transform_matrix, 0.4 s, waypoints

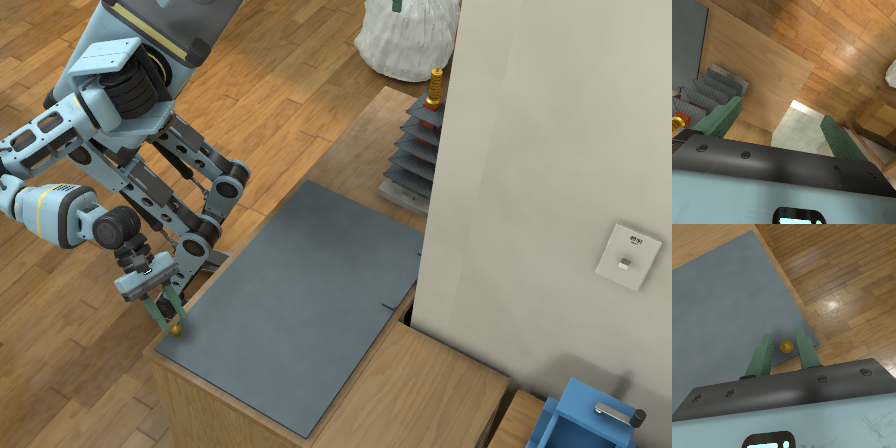R 314 -620 823, 62 -37 -69, -51 -86 1, 31. L 567 162 1130, 0 0 -100, 0 100 0, 110. Base. Camera 854 -1401 2143, -17 64 -75, 96 29 2
right matrix: 0.595 -0.506 0.625 0.314 -0.344 -0.862 -0.371 -0.620 0.727 0.006 -0.687 0.823; gripper: 0.031
left matrix: -1.000 0.001 -0.001 0.567 0.001 1.000 0.000 0.162 0.001 0.000 -1.000 1.130; gripper: 0.110
base: 0.000 0.000 0.000

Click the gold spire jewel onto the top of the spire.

right matrix: 0.595 -0.506 0.624 0.315 -0.345 -0.862 -0.371 -0.619 0.726 0.005 -0.688 0.787
